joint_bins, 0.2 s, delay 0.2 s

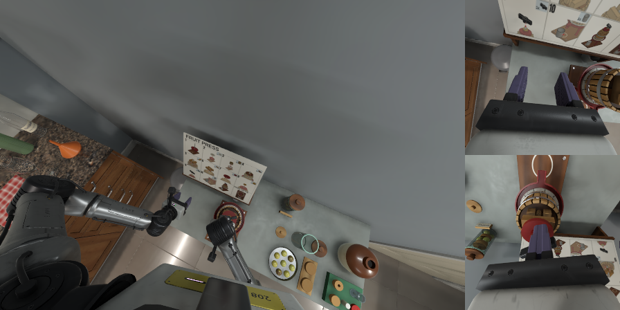R joints -22 -5 -48 115 -20 -103 38, 161 42 277, 0 0 -100, -4 100 0, 0. L joints 37 59 -119 122 -32 -63 -71, 242 258 241, 63 -13 -77, -21 -98 0, 50. Torso joints 680. Base. Head 11 69. Camera 215 11 1023, 36 7 -93, 19 -98 0

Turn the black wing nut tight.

144 134 134 126 145 123 101 1 128 128 128 128 128 128 128 135 128 128 128 128 128 128
